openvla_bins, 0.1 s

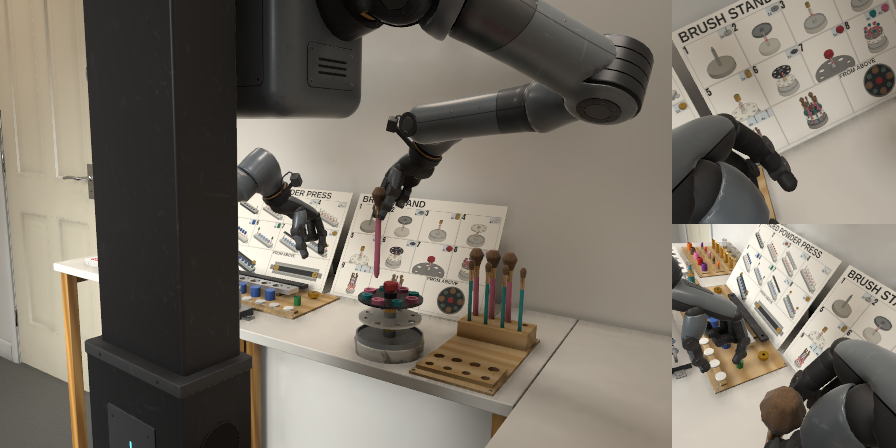R 93 -24 1146, -42 91 4, -10 -9 99, 0, tips 16 35 123, 24 58 125, 6 45 63, -14 43 56. L -56 59 1275, 19 98 1, -54 11 -84, 20, tips 17 -21 123, 26 -71 124, 6 -44 75, -13 -40 67. Base. Camera 1250, 1 -99 -17

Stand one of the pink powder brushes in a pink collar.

125 130 129 128 127 128 0 128 128 128 128 128 128 128 128 128 128 128 128 128 128 128 128 128 128 54 128 128 128 128 128 128 128 128 128 128 128 128 128 128 128
